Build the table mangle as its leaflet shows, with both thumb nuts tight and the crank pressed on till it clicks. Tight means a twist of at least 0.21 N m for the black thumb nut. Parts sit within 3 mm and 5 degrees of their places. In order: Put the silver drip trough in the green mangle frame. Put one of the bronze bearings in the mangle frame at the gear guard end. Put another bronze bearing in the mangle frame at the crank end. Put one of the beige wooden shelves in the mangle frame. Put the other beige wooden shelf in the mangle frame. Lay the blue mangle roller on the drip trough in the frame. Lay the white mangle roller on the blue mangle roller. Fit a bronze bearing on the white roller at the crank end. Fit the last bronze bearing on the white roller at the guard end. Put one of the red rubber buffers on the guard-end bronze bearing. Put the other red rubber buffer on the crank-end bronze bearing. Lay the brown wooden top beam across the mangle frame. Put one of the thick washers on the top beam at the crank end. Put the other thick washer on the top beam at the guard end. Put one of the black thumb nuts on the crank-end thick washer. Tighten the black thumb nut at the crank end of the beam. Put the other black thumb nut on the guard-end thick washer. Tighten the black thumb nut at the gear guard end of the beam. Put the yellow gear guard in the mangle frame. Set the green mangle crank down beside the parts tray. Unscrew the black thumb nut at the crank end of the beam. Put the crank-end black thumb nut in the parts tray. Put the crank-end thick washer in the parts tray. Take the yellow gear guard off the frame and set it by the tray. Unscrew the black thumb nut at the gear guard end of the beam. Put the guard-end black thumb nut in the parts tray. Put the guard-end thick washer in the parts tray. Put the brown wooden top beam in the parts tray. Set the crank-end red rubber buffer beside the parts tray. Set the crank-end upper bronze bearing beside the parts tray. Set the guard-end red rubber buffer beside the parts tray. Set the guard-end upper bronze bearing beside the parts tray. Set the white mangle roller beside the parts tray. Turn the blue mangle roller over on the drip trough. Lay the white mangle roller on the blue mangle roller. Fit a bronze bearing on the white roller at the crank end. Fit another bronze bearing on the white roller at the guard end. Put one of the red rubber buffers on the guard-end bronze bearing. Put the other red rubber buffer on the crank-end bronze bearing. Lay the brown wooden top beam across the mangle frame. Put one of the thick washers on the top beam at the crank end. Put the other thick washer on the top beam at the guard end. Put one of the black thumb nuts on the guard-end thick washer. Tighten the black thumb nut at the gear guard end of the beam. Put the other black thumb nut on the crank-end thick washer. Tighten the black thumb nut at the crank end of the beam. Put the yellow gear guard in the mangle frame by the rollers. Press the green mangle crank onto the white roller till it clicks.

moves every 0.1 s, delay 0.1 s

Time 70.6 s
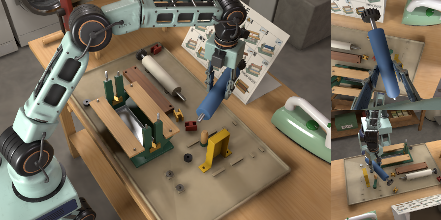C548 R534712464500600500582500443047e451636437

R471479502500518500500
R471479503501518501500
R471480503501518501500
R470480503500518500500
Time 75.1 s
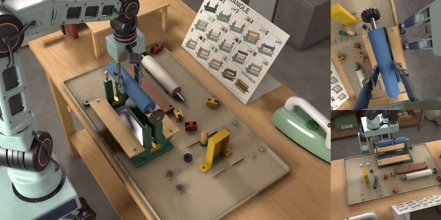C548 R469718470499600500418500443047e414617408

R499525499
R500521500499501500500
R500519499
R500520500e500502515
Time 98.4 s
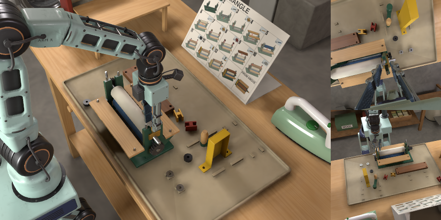C548 R487722444500600500563500422032e416616405

R510469520500483501500
R514485530499481501500
R518500536499480500500
R519510538500480500500
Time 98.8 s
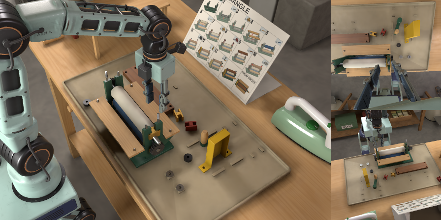C548 R493714455500600499581500442042e422618412

R519515537500481500500
R519517536500481500500
R519518537501480500500
R517521535501481499500e521515528
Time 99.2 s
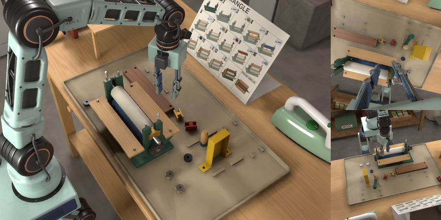C548 R501720471498600499595501468042e433623424

R516524532501481499500e520516528
R514530528500481499500
R512535522501481499500
R508539515501481500500
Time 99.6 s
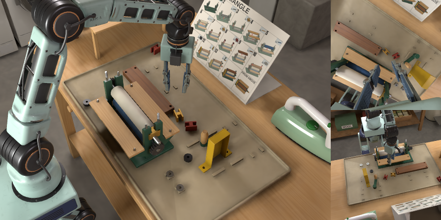C548 R507733483499600499600501496042e442630435

R505540509501481500500
R502540504501482499500
R500538500500484499500
R500531499500487499500
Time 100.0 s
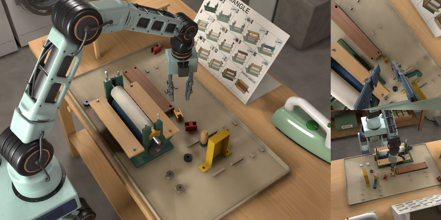C548 R508749486499600499598501520042e449636440

R500523500500490500500
R500514500500494500500
R500508500500497500500
R500504500
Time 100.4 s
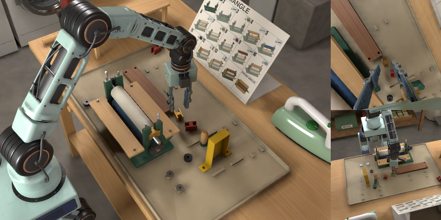C548 R508758486499600499594502533042e452639441

R500503500
hold
hold
hold
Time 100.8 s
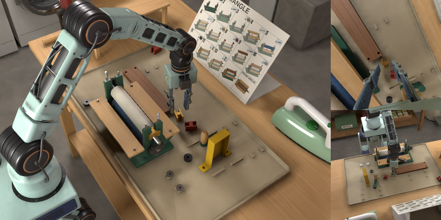C548 R508759486499600499594501533042e452639441

R500506500
R500513500501500499500
R499516499
R499513499
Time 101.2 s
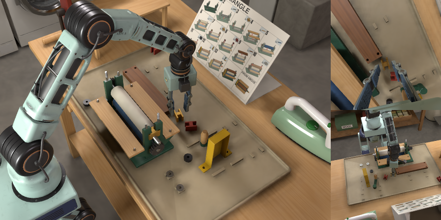C548 R508763486500600499594501533042e453640442

R500508500
R500505501
R500503500
R500502500
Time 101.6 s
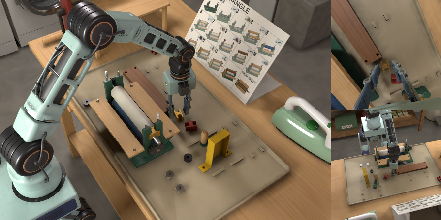C548 R508766486500600500594500533042e454641443

hold
R500500500500499500460
R500500500500499500460
R500500500500500500460
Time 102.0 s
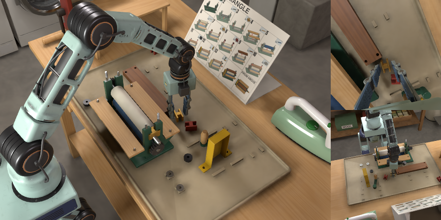C548 R508766486500600500594500534030e454641443

hold
hold
hold
R500499500
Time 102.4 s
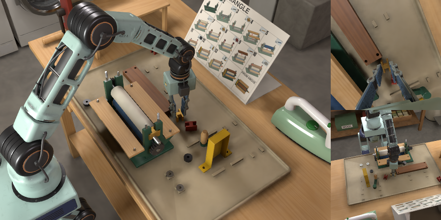C548 R508766486500600500594500534025e454641443

R500493500
R500486500500501500500
R500477500500505500500
R500471500500509500500
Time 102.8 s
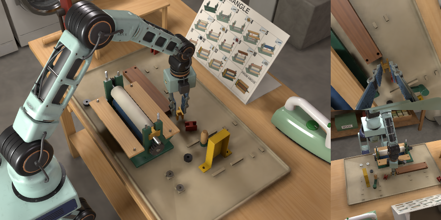C548 R508759486500600500596500529025e452639441

R498465500500514500500
R495461500500517500500
R490461501500519500500
R484462503500519500500
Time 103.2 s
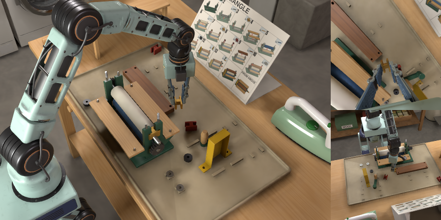C548 R505742486500600500600500503025e445633438

R478466503500519501500
R472469504500519501500
R468474505500519501500
R465478506500518500500
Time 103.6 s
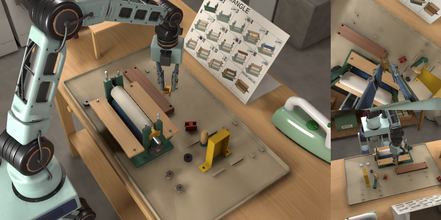C548 R493730488500600500597500475025e434626433

R464481506500518500500
R464481505500519501500
R464481506500519501500
R463481506500519501500
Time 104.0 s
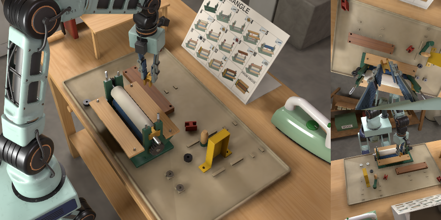C548 R477721491501600500586499449025e425622427

R463481506500519501500
R463481506500519501500
R463481506500519501500
R463484506500518501500
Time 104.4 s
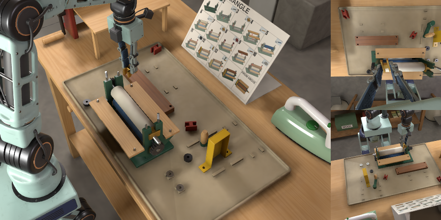C548 R463714493501600500571500429025e418619421

R467496505500515501500
R474509504499512501500
R485519503500507501500
R495522502
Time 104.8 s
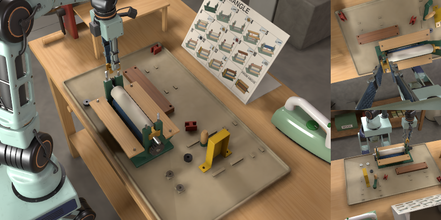C548 R452717494500600499557499418025e415618420

R499517500500500500500
R500509500
R500504500
R500502500
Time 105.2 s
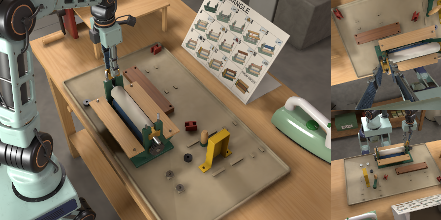C548 R452722495500600499557499418025e416619422

hold
R500500500
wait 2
R500501500
R500503500
R500504500
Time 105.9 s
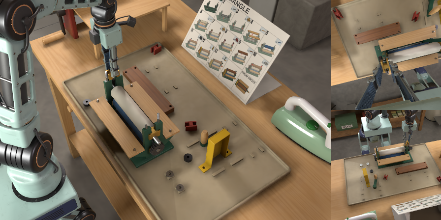C548 R452723495500600499557499418025e416619422

R500505500
R500505499
R500505499
R500504500
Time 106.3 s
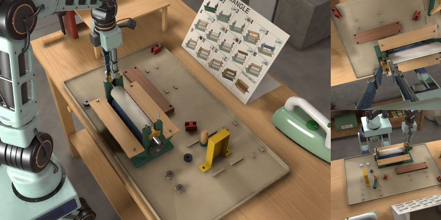C548 R452725494500600499557499418025e416619423

R500505500500500501500
R500505500
R500504500
hold
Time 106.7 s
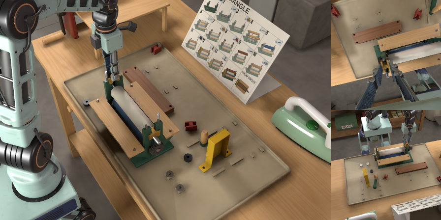C548 R452727494499600499557500418025e417619424

R500500500
hold
hold
R500505500
R500511500
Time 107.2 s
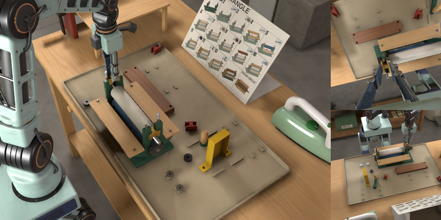C548 R452729494499600499557500418025e417619424

R500514500
R501513500
R500510500
R500507500
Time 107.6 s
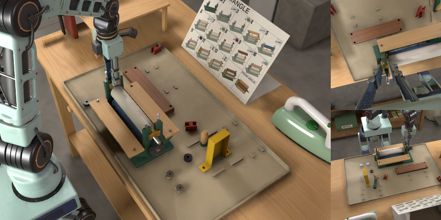C548 R452734495499600499557500418025e418620427

R500503500
R500502500500500500514
R500501500500500500507e496501501
hold
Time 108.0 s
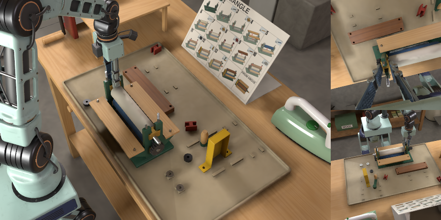C548 R452735494499600499557500418032e417621427

hold
R500499500
R500490500
R501480501
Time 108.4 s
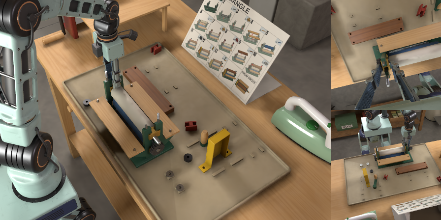C548 R452732495499600499557500418032e417620427

R503469507501500499500
R506465517502499498506
R512479531502498497500
R517499543502497496500
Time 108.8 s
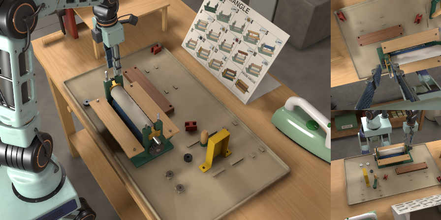C548 R455721502502600502558500418038e416620427

R519513548503497496500
R519516548503497496500
R520516548504497495500
R520517548504497495500
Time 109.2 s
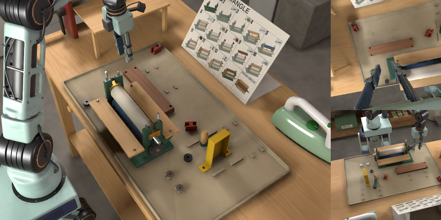C548 R463727522508600505562500421038e421628444

R519516548505498495500
R519516549505498495500
R520517549505497495500
R520518549504497496500
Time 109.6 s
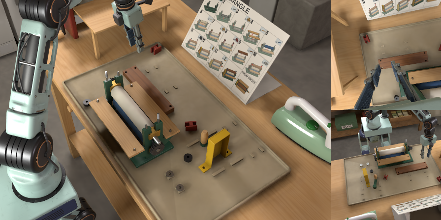C548 R471734543514598511564500424038e426640459

R519517548504497496500
R519517548505497495500
R519520548505497495500
R518524545505497496500
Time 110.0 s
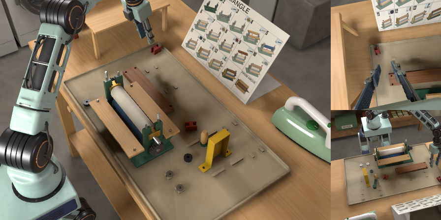C548 R479741564519597516568499426038e431658473

R515529537505497496500
R512532528505497496500
R507529517504498497500
R504524509503499497500
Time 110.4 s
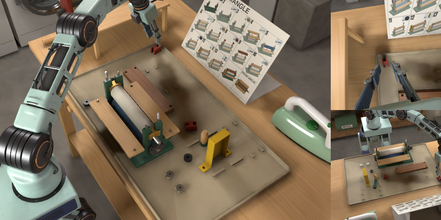C548 R484755576523595522570500429038e435674480

R502515504502499498500
R500510501
R501505500
R500502500
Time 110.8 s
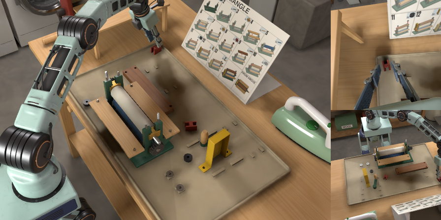C548 R485759577524594524571500429038e435675481

R500501500
hold
hold
hold
R500508500
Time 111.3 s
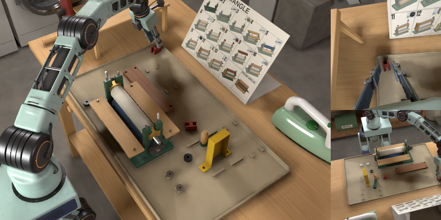C548 R485759577524594524571500429038e435675480

R500516501
R500521501500501500500
R500518501
R500513500
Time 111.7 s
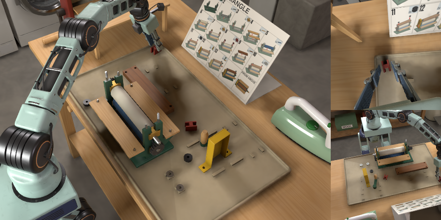C548 R485766577524594523570500429038e435679482

R500507500
R500504500
hold
hold
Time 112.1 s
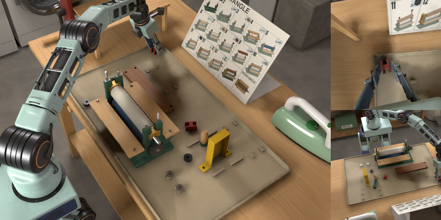C548 R485769577524594524570500429038e435680482

R500500500500500500462
hold
hold
hold
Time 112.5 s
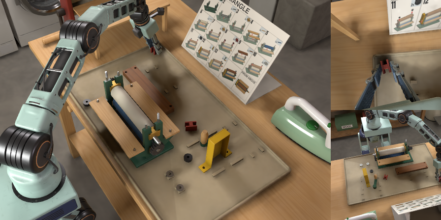C548 R485769577524594524570500429026e435680482

hold
hold
R500499499
R500494499
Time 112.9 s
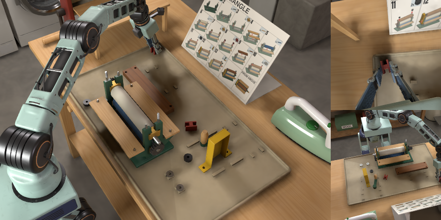C548 R485769577524594523570500429025e435679482

R499488497
R495482488500501500500
R491477479
R487474469500502500500
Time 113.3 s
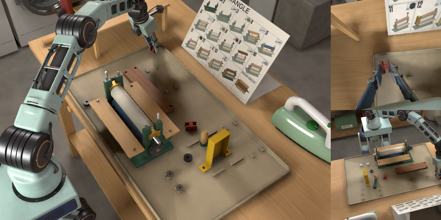C548 R483762572524594524570500428025e432668478

R484474462499503501500
R483474458499503501500
R483474457499503500500
R483474458498503500500
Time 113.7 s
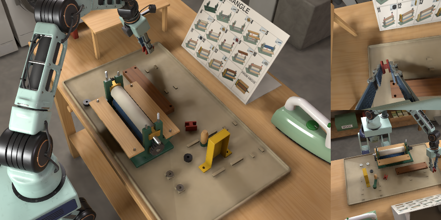C548 R476750555525594524567501425025e424647466

R483474459498503500500
R483474458
R483474458499502501500
R483474458499503501500
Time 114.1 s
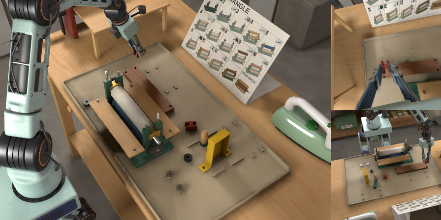C548 R468739537526594523564501423025e417632450

R483474458498503500500
R483474459498503500500
R484473459499503500500
R484474458499503501500
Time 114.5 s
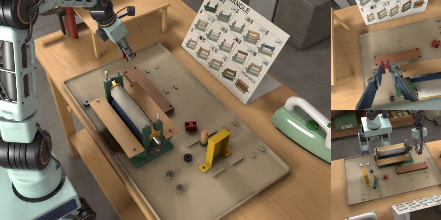C548 R460726516527594521561501421025e412622431

R483474458499503501500
R483473458499503500500
R484476460499503500500
R486492466498503501500
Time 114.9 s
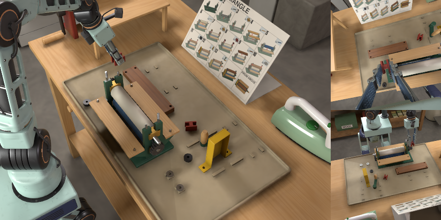C548 R453717501528594521558501419025e410616408

R489509474
R494519487
R498519496
R501515500
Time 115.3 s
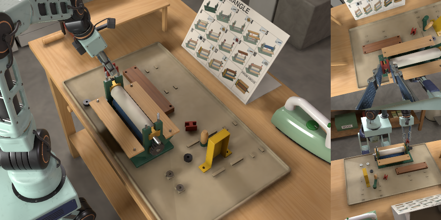C548 R450723493527594519557500418025e410616405

R501509501
R500504500
hold
hold
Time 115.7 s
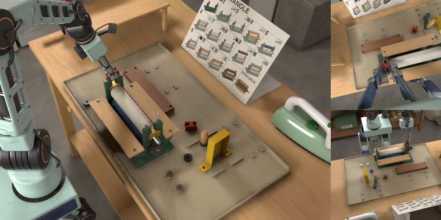C548 R450725493527594519557500418025e410616406

R500500500
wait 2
R501501500
R501503501
R501504501500500499500
R501505501
R500505500
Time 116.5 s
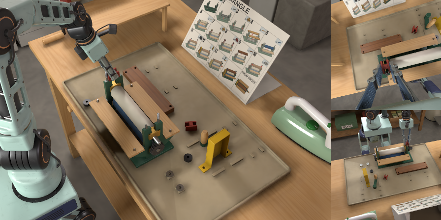C548 R451727494528594519557499418025e410616408

R500505500
R500505500
R500505500
R500505500
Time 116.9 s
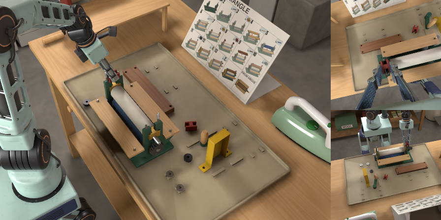C548 R451729494528594519557499418025e410616409

R500504500
R500502500
R500501500
hold
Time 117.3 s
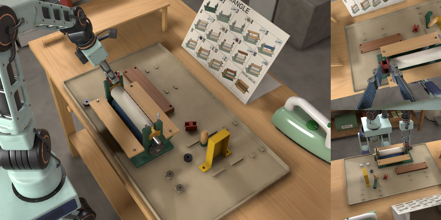C548 R451730494528594519557499418025e410617409

hold
R500504500
R500508500
R500509500
R500506500
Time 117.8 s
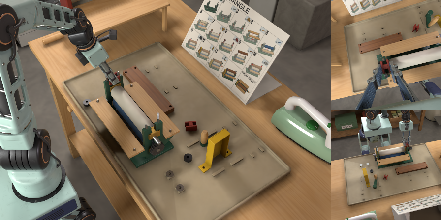C548 R451733494528594519557499418025e410617411

R500503500
R500502500500501500514
R500502501500501500513
R500501501
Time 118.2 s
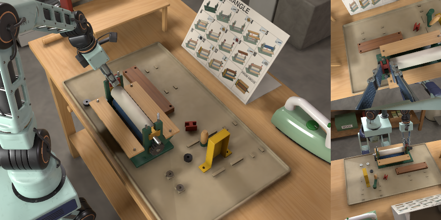C548 R451734494528594518556499417033e410617412

hold
R500498499
R501491500
R502481499
